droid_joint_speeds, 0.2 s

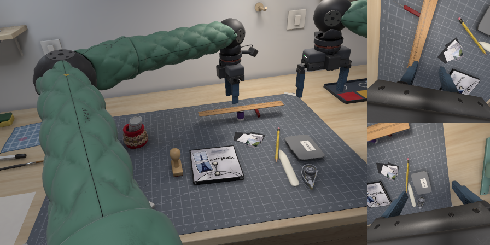R joints 93 48 -83 108 95 -98 60, 747 -214 981, 0 0 -100, 0 -100 0, 110. L joints 99 23 -99 82 99 -84 -26, 885 9 927, 1 -2 -100, -99 -10 -1, 52. Torso joints 544. Camera 39 222 1371, 85 -4 -52, -11 -99 -9

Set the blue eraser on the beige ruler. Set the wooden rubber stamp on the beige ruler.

[-0.01, -0.13, 0.00, 0.04, -0.05, 0.06, 0.17, 0.04, 0.07, 0.46, -0.01, 0.64, 0.01, 0.12, 0.48, 0.53, -0.004]
